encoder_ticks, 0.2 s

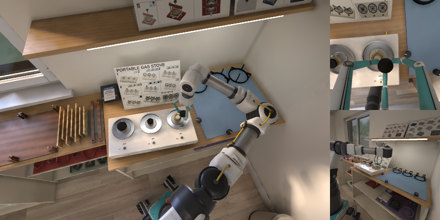R joints 97 88 -75 112 -84 104 -1, 400 -414 948, 0 0 -100, -89 -45 0, 43, tips 0 -27 198, 25 15 199, -24 15 199. Torso joints 258. Base. Head -39 60. Camera 132 -53 1765, 38 -31 -87, -63 -77 0
3154,3048,1192,3327,1087,3232,2032,43,0,-27,198,25,15,199,-24,15,199,258,0,0,2048,1600,2733

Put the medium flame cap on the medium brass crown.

3156,2997,1203,3325,1094,3241,2083,28,0,-14,194,4,4,193,-4,4,193,258,0,0,2048,1600,2733
